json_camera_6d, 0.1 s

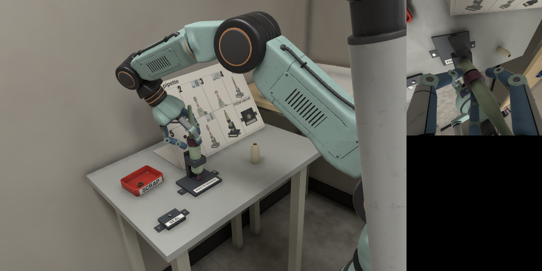R -33 9 938, 59 70 40, 81 -55 -21, 49, tips 0 -32 147, 28 16 147, -28 17 147. Base. Camera 1351, -10 -88 -46
{"arm": {"position": [-0.033, 0.009, 0.938], "rotation": [-0.070, -0.450, 0.890, 0.806, -0.551, -0.215], "gripper": 0.049, "thumb": [0.000, -0.032, 0.147], "index": [0.028, 0.016, 0.147], "middle": [-0.028, 0.017, 0.147]}, "base": [0.000, 0.000, 0.000]}

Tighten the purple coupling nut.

{"arm": {"position": [-0.032, 0.009, 0.937], "rotation": [-0.468, -0.363, 0.806, 0.707, -0.701, 0.095], "gripper": 0.049, "thumb": [0.000, -0.032, 0.147], "index": [0.029, 0.016, 0.147], "middle": [-0.029, 0.017, 0.147]}, "base": [0.000, 0.000, 0.000]}
